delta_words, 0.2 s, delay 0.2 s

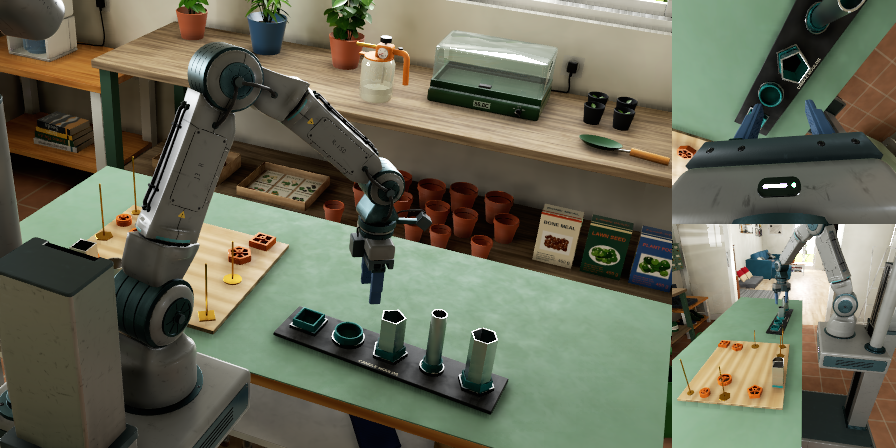R 121 890 1346, 0 100 -1, 19 -1 -98, 60. Base. Camera 1047, 3 49 87, 100 -6 0

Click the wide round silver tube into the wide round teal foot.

R left 101 up 7 away 30 ccw 3 B500500500
